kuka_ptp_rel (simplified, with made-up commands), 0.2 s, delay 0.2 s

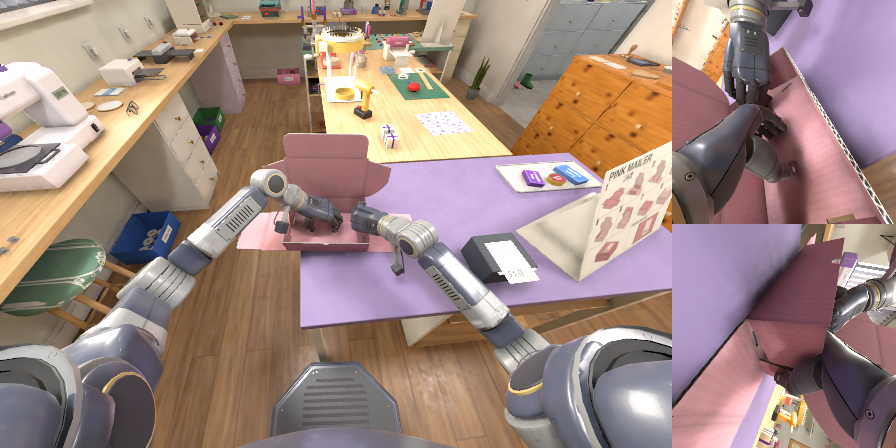R joints 58 35 -86 101 33 -39 -68, 562 -104 839, 83 -14 -54, 13 99 -5, 0, tips 15 37 124, 20 51 125, 3 52 126, -13 51 122, -27 49 109. L joints 26 55 -66 74 75 -70 -57, 534 29 818, 14 -1 -99, -3 100 -1, 53, tips 14 -16 124, 21 -83 125, 4 -84 125, -13 -85 122, -28 -87 109. Torso joints 520. Base. Head -2 51. Camera 106 -2 1375, 62 -2 -78, -3 -100 0

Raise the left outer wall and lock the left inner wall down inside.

R: PTP_REL {A1 -2.07, A2 1.00, A3 1.23, A4 -2.34, A5 0.88, A6 1.08, A7 0.00}
L: PTP_REL {A1 -0.13, A2 0.08, A3 0.06, A4 -0.26, A5 0.11, A6 0.00, A7 -0.11}
L: GRIP(58.4)
